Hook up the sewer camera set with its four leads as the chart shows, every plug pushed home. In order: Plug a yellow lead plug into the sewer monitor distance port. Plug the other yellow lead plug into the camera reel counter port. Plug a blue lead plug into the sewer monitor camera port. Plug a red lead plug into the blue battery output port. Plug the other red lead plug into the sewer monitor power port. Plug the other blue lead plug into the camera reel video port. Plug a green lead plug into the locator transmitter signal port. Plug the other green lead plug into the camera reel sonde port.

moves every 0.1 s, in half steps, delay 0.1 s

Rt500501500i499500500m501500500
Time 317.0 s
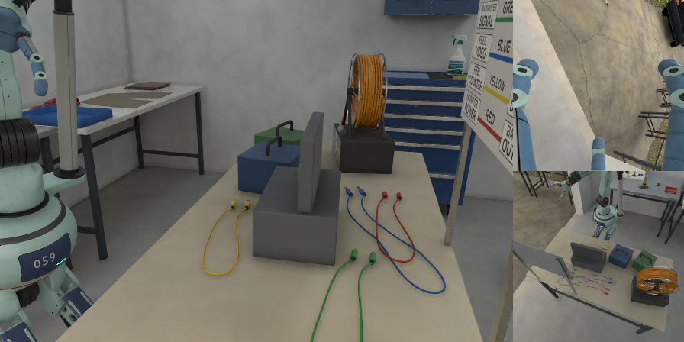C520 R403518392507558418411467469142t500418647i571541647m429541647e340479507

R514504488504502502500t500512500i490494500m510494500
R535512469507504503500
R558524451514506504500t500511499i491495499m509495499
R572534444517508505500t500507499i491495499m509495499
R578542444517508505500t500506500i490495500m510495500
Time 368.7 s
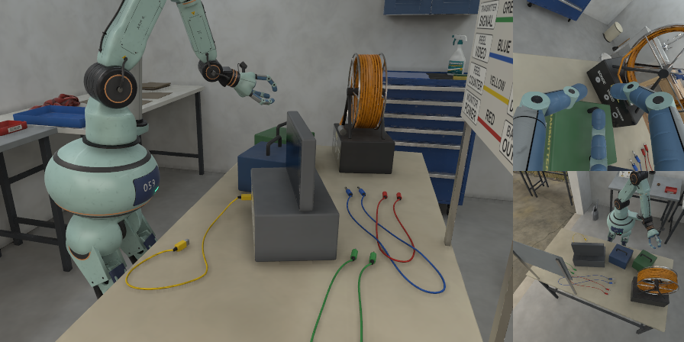C520 R514565628582542538552474419032t500476647i521512647m480512647e433462572

B531532500
B528528501
B524525501
B519520500
B515516500
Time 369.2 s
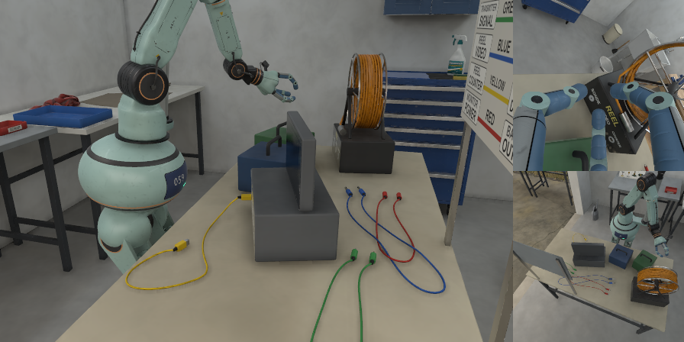C520 R534565640582542538552474419032t500476647i521512647m480512647e454462583

B511511500
B506506500
hold
hold
hold
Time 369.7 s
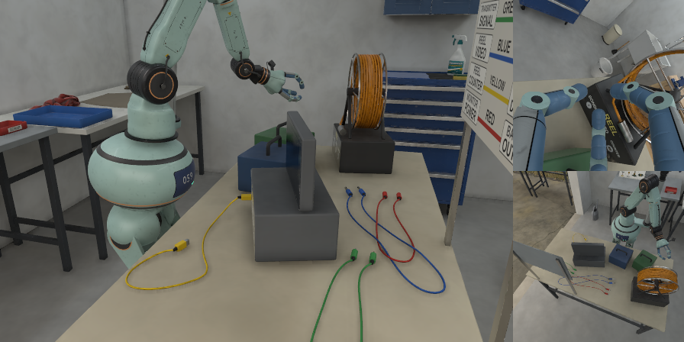C520 R538565642582542538552474419032t500476647i521512647m480512647e460462587

hold
hold
R516520504496500505500t500505500i492495500m505497500
R533540510489498511500
R547554513486498513500t500505500i496497500
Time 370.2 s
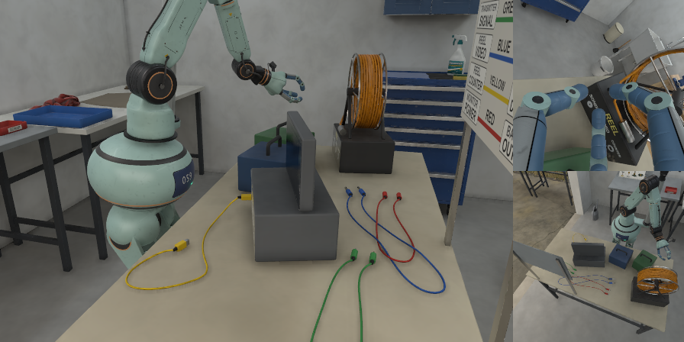C520 R540568643581545537553473419027t500478647i518511647m481511647e461463588

R555560515486498513500t500505500i496498500m505497500
R557566514485496509500t500504499i495497498m505497498
R558570512487496505500t500512494i484491491m516491491
R555572508488498502500t500504498i495497497m505497497
R551574502489498495500t500509496i490494494m511494494
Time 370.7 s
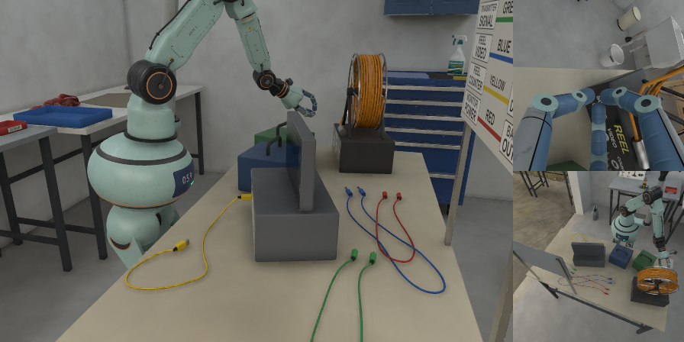C520 R556587647576557533557467425002t500489644i506503643m493504643e475474595

R541568496492498492500t500497502i502502502m498501502
R531562494495498491500t500504498i494497497m506497497
R524550491495498491500t500495503i506504504m494504504
R518538493496500494500
R510522496
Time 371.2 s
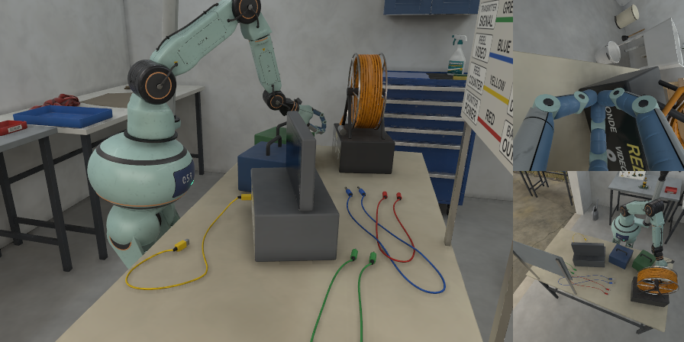C520 R565603645579554530556459428004t500489645i508504644m492505644e487490601

R503506499
hold
hold
R506502496t500505500i496498500m504497500
R512504492501500498500
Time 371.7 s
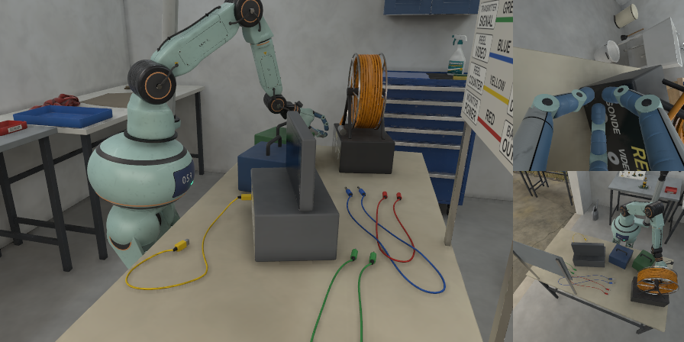C520 R566605645579553530555458428012t500486647i512507647m488507647e489492602

R514504488t500505500i495498500m505497500
R514504488t500505500i495498500m505497500
R513504490t500505500i495497500m505498500
R512504492t500502499i499499499m502499499
R510502496498502499500t500505498i494496497m507496497
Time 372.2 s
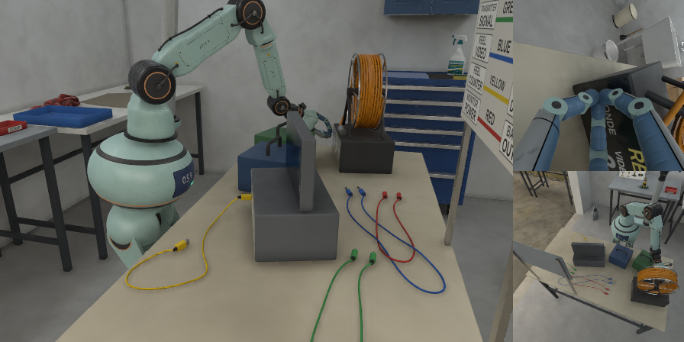C520 R570606642579553530555458428000t500492647i507504648m493504648e491494600

R510500502m507496496
R508500506500502500500t500505498i494496497
R507500505502504501500
R511500505500504500500
R513500505
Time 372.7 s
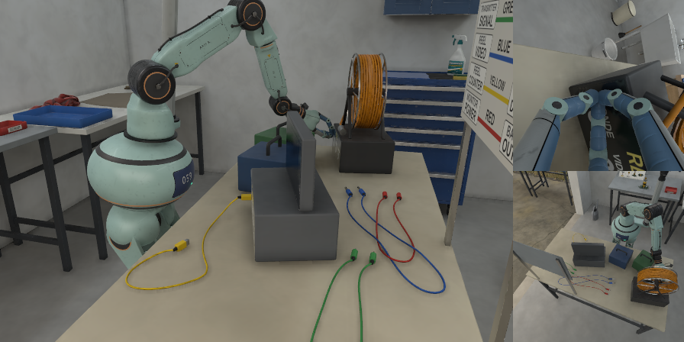C520 R572606643580553528553458427000t500492647i505503646m493503647e491495601

R514502508500502500500
R518502510500504500500i496498498
R519502510t500504498i497498499m507498497
R523504512500502500500i498499499m507498497
R526504511500502500500
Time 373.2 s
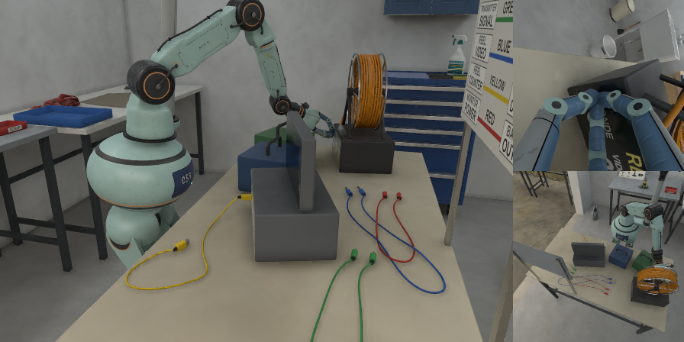C520 R572606643581553525551457425000t500491648i503503645m491502647e491496602

R529504513500502500500m507499497
R531504513503502499500t500505497
R531506513503502499500t500505497i501500501m508500497
R533508514500502500500i503500502
R535508515500502500500m509502498
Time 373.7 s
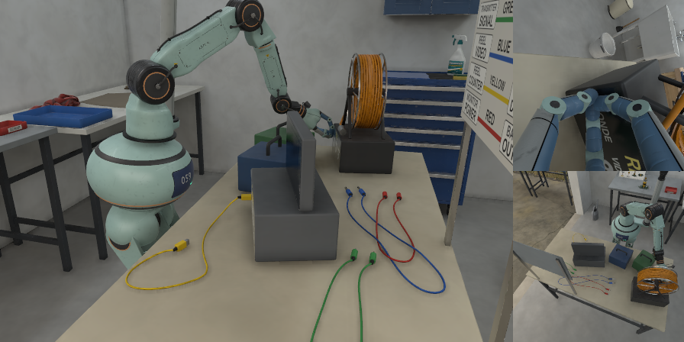C520 R573605644582553523549458424000t500490647i498502641m488497646e491496603

R536508513501502498500
R538508514501502498500i507501504m509504498
R538508512t500517491i494493495m524497488
R538508512502502501500t500515492i497495498m521499491
R538508512502504501500t500510495i502498501m516503495
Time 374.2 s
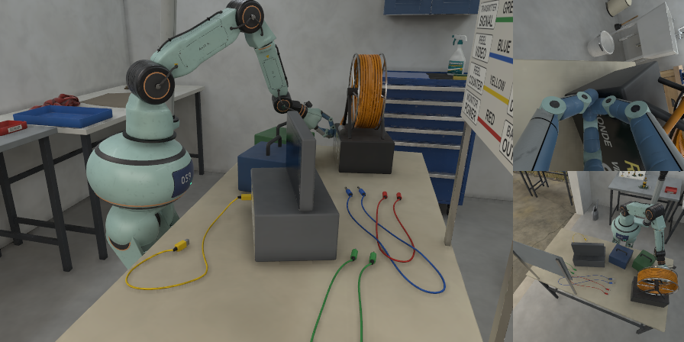C520 R575605646582553521547457423002t500491647i495501639m488494645e491497604

R539506510500504500500t500507497i505499503m513505497
R542506509500504500500m514505497
R542506509t500508497
R540506508501502498500
R540506508501504498500i505499504m515505497
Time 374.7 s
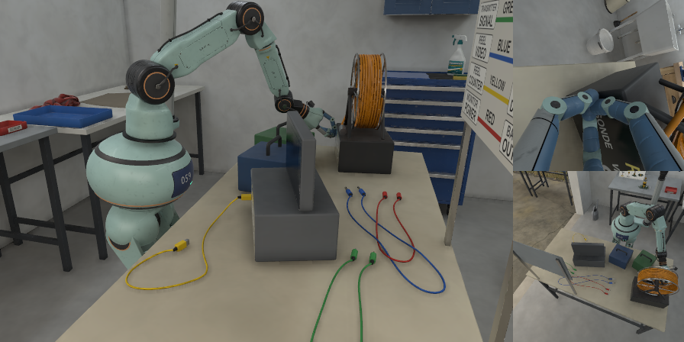C520 R577605647583553519545457421003t500492647i494501639m487493646e491499606

R540506508500504500500
R540506508500504500500
R540506508i505499503
R540506508501502498500
R541506506501504498500m516506496
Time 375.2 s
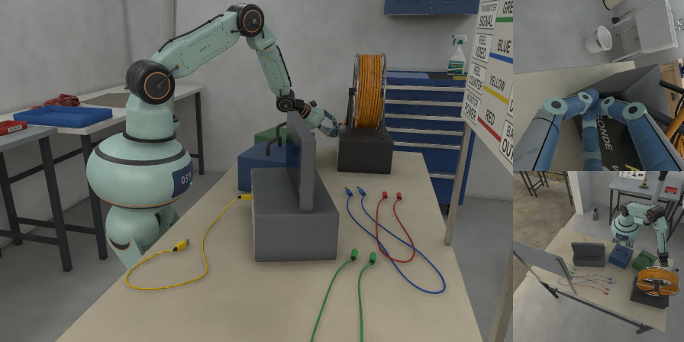C520 R580605649583553516543457420004t500492647i493500640m487493646e491500607

R541506506
R540506508500504500500
R540506508
R540506508503502499500
R541504506501504498500
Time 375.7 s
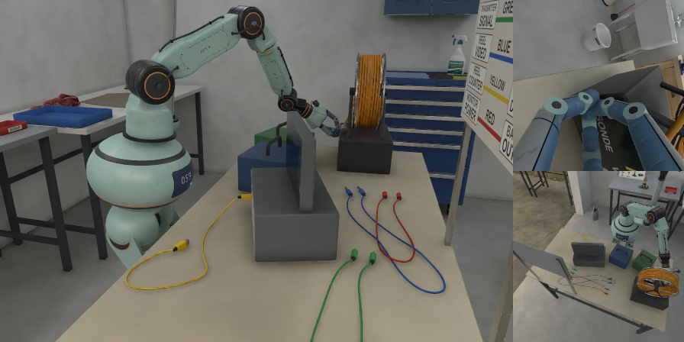C520 R582606650583553513540457419004t500492647i493500639m487493646e492502608

R541504506
R539504506501502498500
R539504506501504498500
R537504505
R536504502
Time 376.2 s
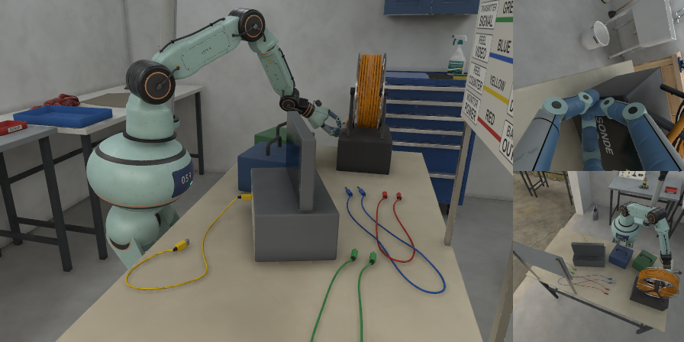C520 R584606652584553511537457418005t500492647i492500639m486492646e492504610

hold
R529504499t500508496
Rt500509495i505498503m518506495
Rt500510495i504498502m519505494
R531504498500502500500t500511495i503497502m520505494
R536504498502504501500t500511494i502497501m521504493
R538504499t500512493i501496500m523504492
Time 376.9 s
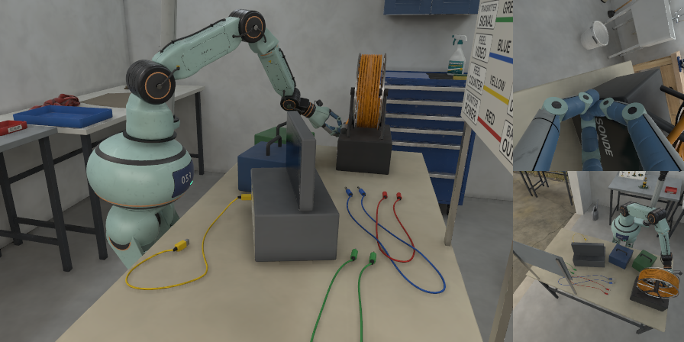C520 R585605652584553510537457418006t500492647i492500639m486491646e492505610

R538506497501504498500t500513493m524503491
R539506495t500514492i501496499m525503490
R539506495500504500500i500496498m526503489
R540506493499504502500t500515492i500495499m527504489
R541508491501504503500t500515492i500495499m527505489
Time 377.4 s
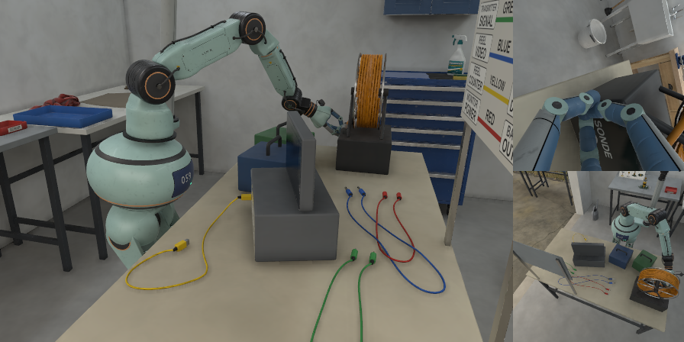C520 R588605653585552508534457416008t500494646i489498637m487487645e492507611

R541508491501504503500t500515491i500495498m527505488
R541508489499506502500t500515491i499494498m528505488
R541508489t500516490i499494497m528506487
R542508488501504503500i499494497m528507488
R543510486501504503500t500516490i499494497m527508489
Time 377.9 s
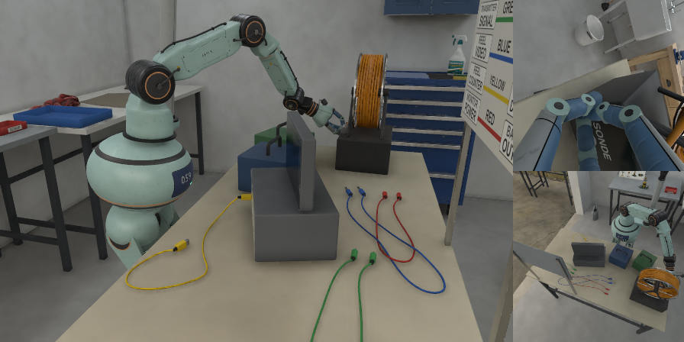C520 R590605654585552504530456415009t500497645i485497635m491482641e493509612

R543510486501504503500i499493496m527508488
R541510485501504503500t500517488i497492495m529507487
R542510483501504503500t500519488i495491494m533506485
R542510483501506503500i494490493m534505483
R542510483t500520487i493490492m535505482
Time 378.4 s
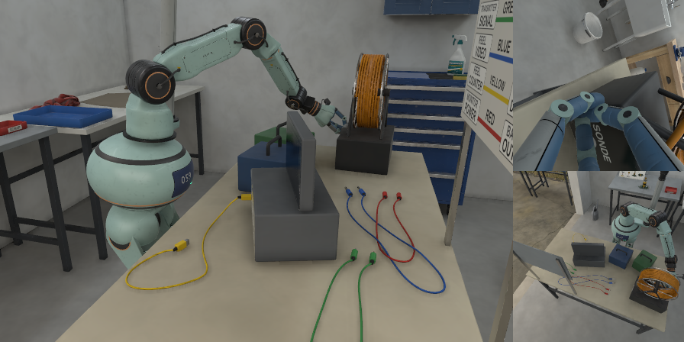C520 R593605654585552502528457414009t500500645i484497635m491480641e493511613

R543510481499504502500t500521486i492489490m535505480
R544510479500504500500t500521486i492488489m536505480
R544510479502504501500t500521485i492488488m536505479
R542510479502504501500t500521485i492487487m535505478
R536510476
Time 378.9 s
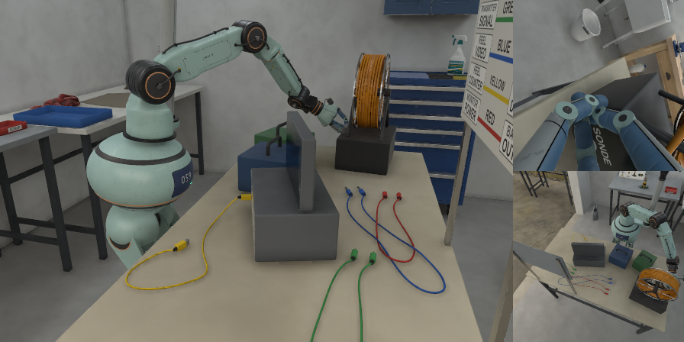C520 R595605655585552498525457413018t500506643i479497634m496477639e494513614

Rt500518485i494487487m533506478
hold
Rt500518484i494486486m535505476
R533512473
R536512472500502500500t500519483i493485485m536505474
R540512472500504500500t500520483i493485484m536504473
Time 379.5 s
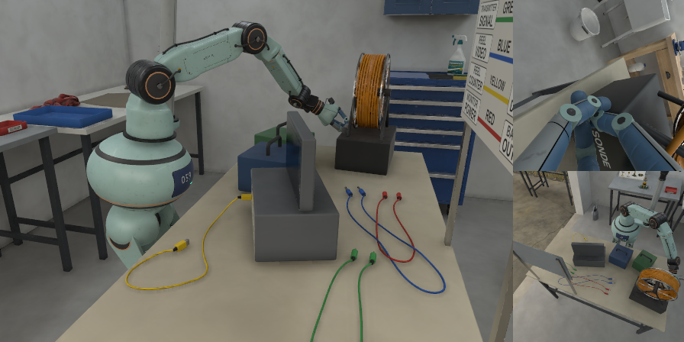C520 R596604655585552497524457413021t500508642i476497632m498476638e494514614

R541512470502506501500t500520482i492485483m536504472
R542512468
R542512468502504501500
R541510465502504501500
R541510465500504500500
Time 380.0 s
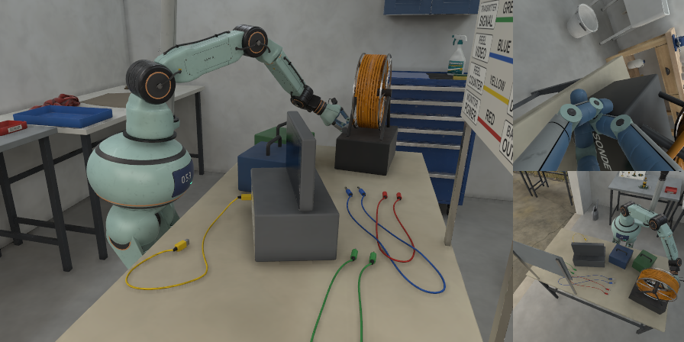C520 R599605655585553494520457412026t500511640i473497630m501475636e494517615

R539510464500504500500
R540508463502506501500
R540508463
hold
hold
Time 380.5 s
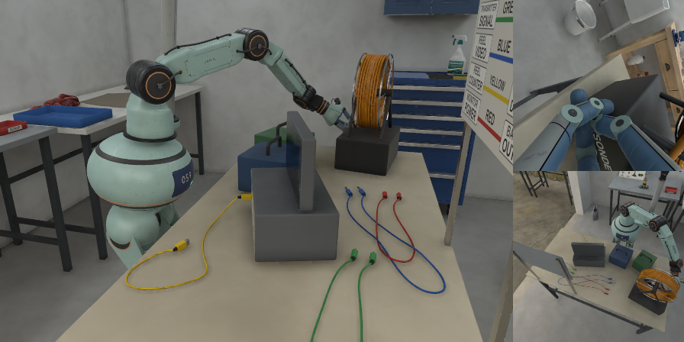C520 R601605655584553491518457411027t500512639i473497629m501475635e495520615

hold
hold
R530508465501504498500
R535508465
R535506463502504501500i497485487m532506476
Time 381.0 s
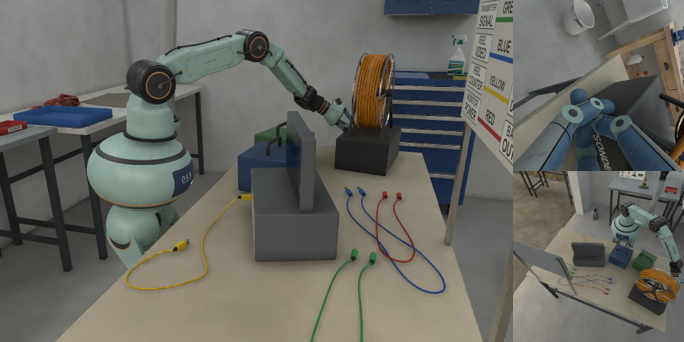C520 R602605654585552490516457411028t500513639i472497629m502475635e495521615

R535506463502504501500
R536506461500506500500
R535506463
R533506464
hold
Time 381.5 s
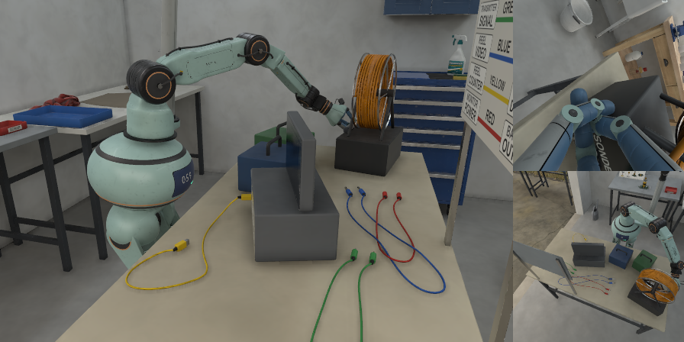C520 R604605654584553488514457411029t500513639i472497628m502475635e496523616

hold
hold
R517504475
R512502483t500514487i497487489m530505478
R505500493t500505494i505492499m521509488
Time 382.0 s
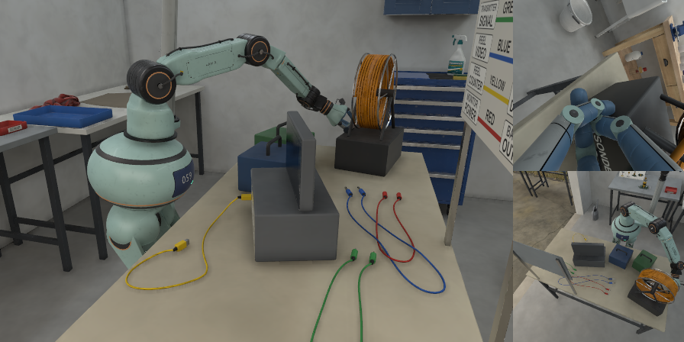C520 R605605654584553487513457411029t500514638i472497628m502475634e496524616

R498500499t500484504i526505512m501520503
R490498504t500466508i544515518m480533511
R483496508t500462509i549514518m480533511
R483492510t500462512i552514517m481533511
R484498513i535511508
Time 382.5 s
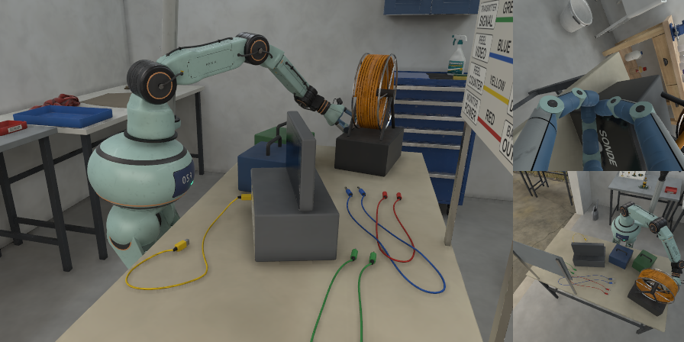C520 R602605655584552487513457411011t500484645i506508643m485500645e495523617

R480494511t500497500i510503502m494507502
R478484506i498499500m498505501
R480480502i494497500
R483482504
R490488502
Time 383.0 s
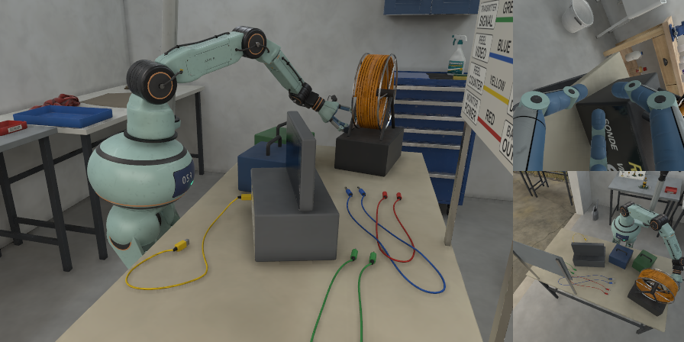C520 R596602658584553488513457411033t500477646i523513647m479512647e492518618

hold
Ri499500500
hold
R497498497
R477492483501500507500
R451484466504498515500
R437478445507496518500
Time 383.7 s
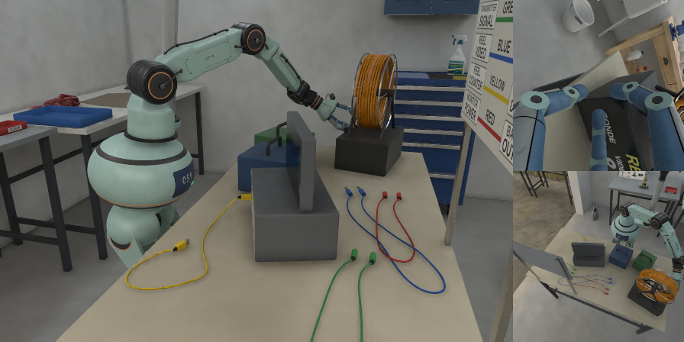C520 R594601656583554488514458410032t500477646i521512647m479512647e491513617

R431476427508496521500
R433474417508496523500
R440474411508496523500
R444474407508496521500
R448474404511496520500
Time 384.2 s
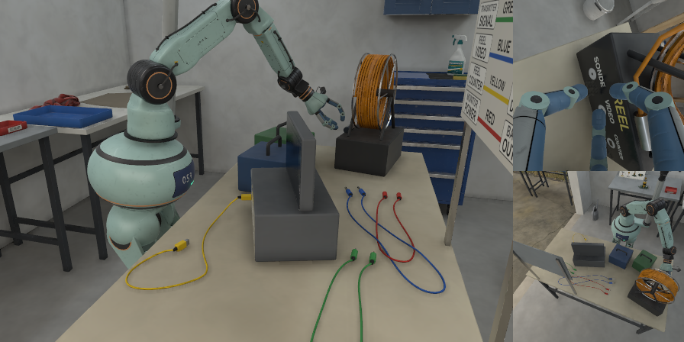C520 R576594637572569496525468409032t500477646i521512647m479512647e485487602

R448476402511496520500
R448478402509494519500
R449478400510494517500
R449478400511496515500
R448480402509496515500
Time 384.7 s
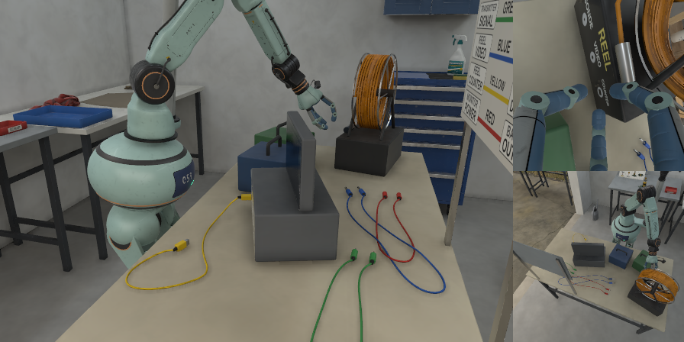C520 R562587611560580507534482408032t500477646i521512647m479512647e475470581

R449484404509496515500
R456490420508496512500
R465494439508498508500
R471496451506498507500
R470496448506498507500
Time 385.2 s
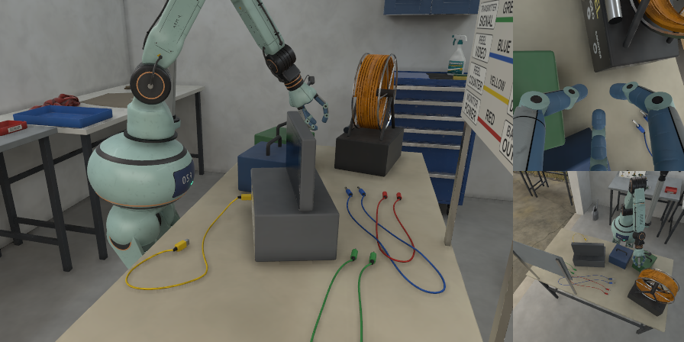C520 R550582589551585516539494408032t500477646i521512647m479512647e465461567

R460492431508498508500
R446488414509496508500
R440486407509496510500
R440488407509496510500
R437490408509498510500
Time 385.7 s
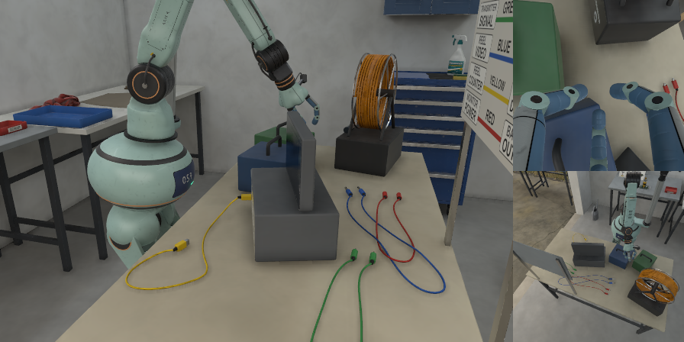C520 R538579570544586524541504409032t500477646i521512647m479512647e455457559

R434492409509498510500
R432494410510498513500
R430498414510498513500
R427502417508498512500
R426508418507498514500
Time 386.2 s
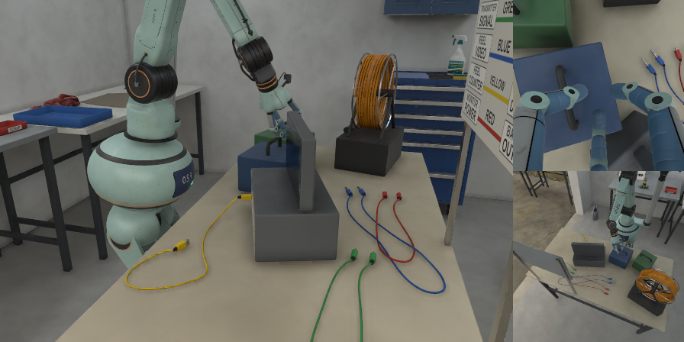C520 R519577545536587533542517411032t500477646i521512647m479512647e448455552

R426514418509500515500
R428518419509500515500
R430522414508500517500
R436524410508500517500
R442526408510500517500
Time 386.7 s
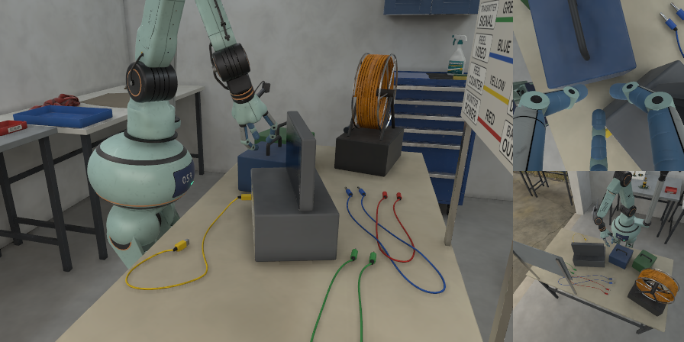C520 R499580523526587541540529413032t500477646i521512647m479512647e449458540

R447528406510500517500
R448528402508500517500
R450528403508500517500
R450530403508502517500
R453530402508502517500
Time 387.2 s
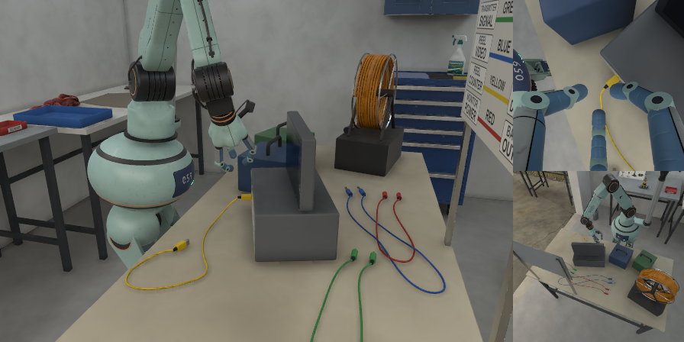C520 R484587498514585550535543417032t500477646i521512647m479512647e452468519

R453530402507500518500
R455532402506500518500
R454532404506502516500
R452534403506502518500
R452536403506500518500
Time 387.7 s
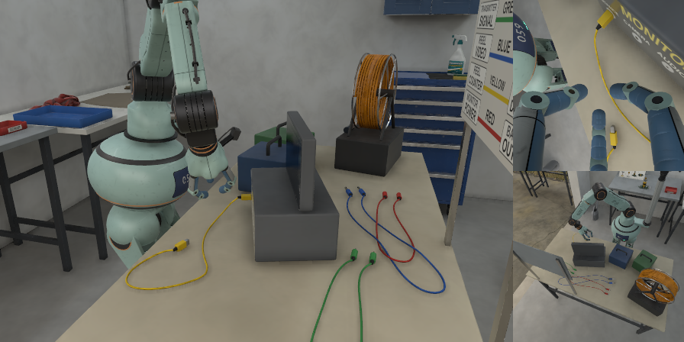C520 R471594472502582557526554420032t500477646i521512647m479512647e451485498

R452540408506500518500
R450546413506502518500
R451550427504502517500
R465556465
R481556503500500504500
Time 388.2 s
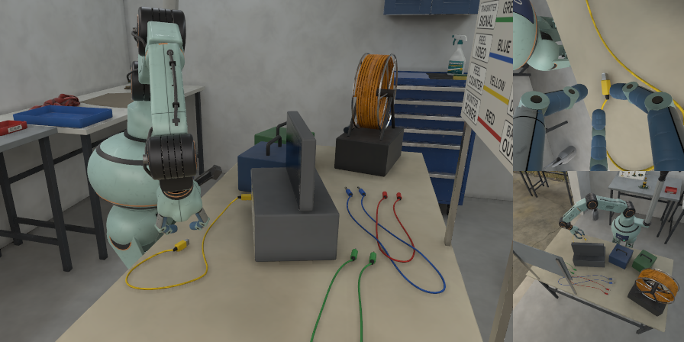C520 R457605448490578562516563424032t500477646i521512647m479512647e447510481

R493534512498500504500
R498512504
hold
hold
R500502522500510500500
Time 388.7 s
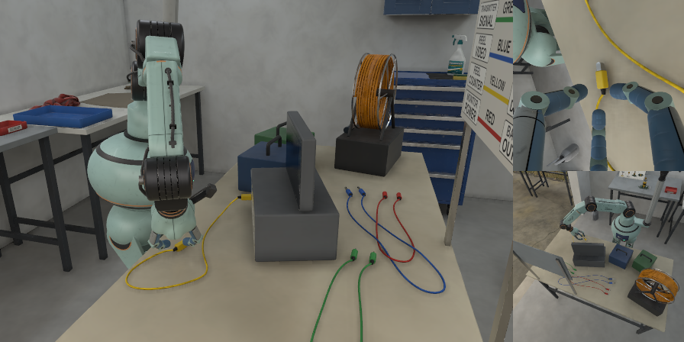C520 R454613448489578562514563424032t500477646i521512647m479512647e447514479

R498506540500518500500
R498508536500522500500
R498512525500520500500
R498514514500512500500
R499516506
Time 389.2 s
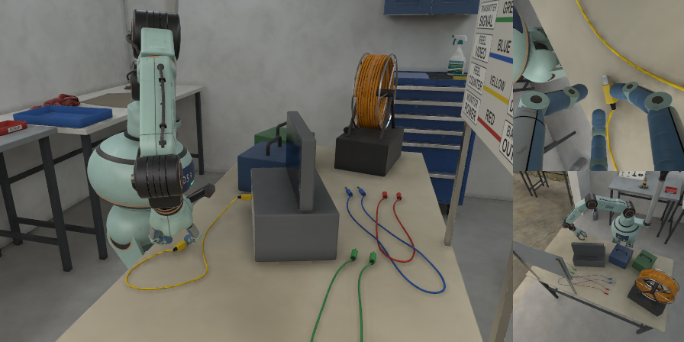C520 R454615456498578563503563422032t500477646i521512647m479512647e445508481

R501520503
R500524500
R501522498
R500516500
R500508500
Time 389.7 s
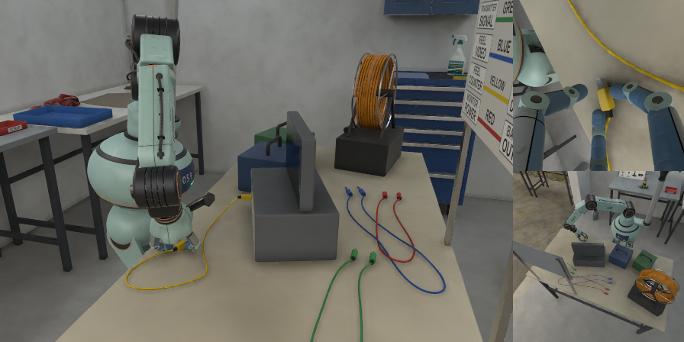C520 R454620456499578563502563422032t500477646i521512647m479512647e445511479

hold
hold
Rt500504501i496500501m504500501
hold
R501504503t500504500i496500500m504500500
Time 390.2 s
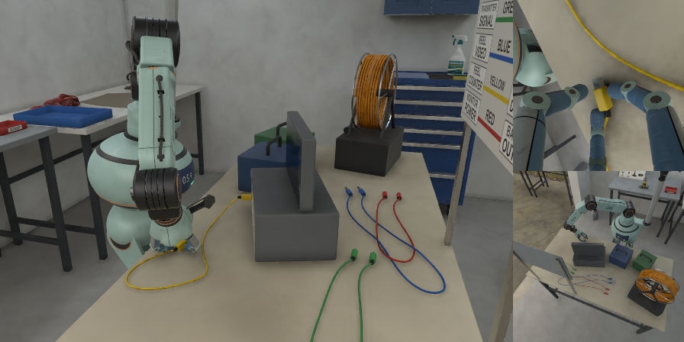C520 R454621456499578563502563422026t500478647i519509646m481509646e445512479

Rt500506500i495499500m504499500
Ri495499500m504499500
Rt500505500
Rt500502499i498501500m501501500
Rt500506498i494498498m506498498
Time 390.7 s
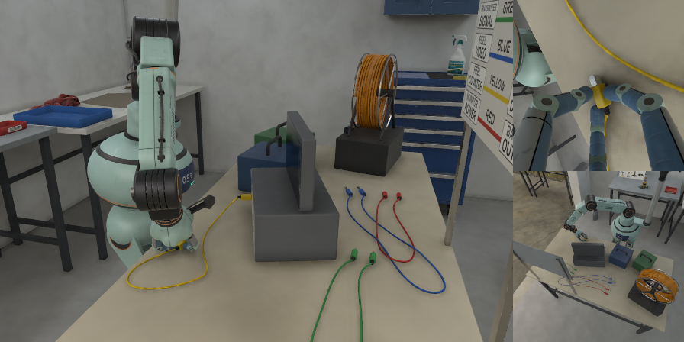C520 R454621456499578563502563422017t500484647i515507647m485507647e445512479

Rt500507497i492497497m508497497
R499498502
R500490500
R500480500
R500472500i493498497
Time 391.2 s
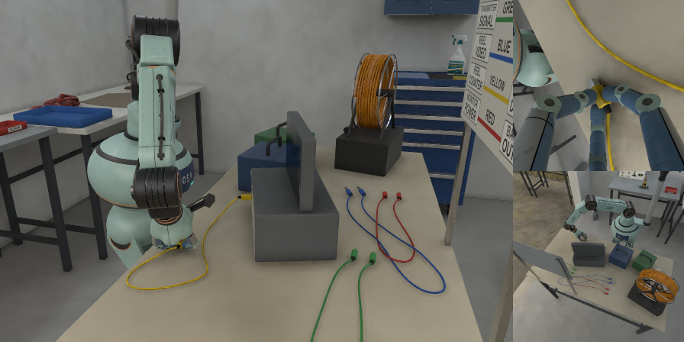C520 R454620456499578563502563422009t500490645i513505646m487506646e445511479

R500460500
R500454500
R499470502
hold
hold
